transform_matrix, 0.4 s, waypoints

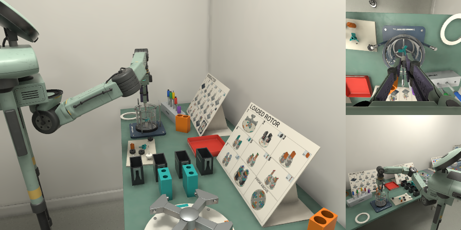R 719 132 189, 0 0 -100, 31 95 0, 11. Base. Camera 167 -1134 624, 47 81 -36, 86 -51 -3
matrix: -0.950 0.311 -0.002 0.719 0.311 0.950 0.003 0.132 0.003 0.002 -1.000 0.189; gripper: 0.011
base: 0.000 0.000 0.000

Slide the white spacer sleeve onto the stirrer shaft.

matrix: -0.950 0.312 -0.001 0.719 0.312 0.950 0.004 0.132 0.002 0.003 -1.000 0.125; gripper: 0.007
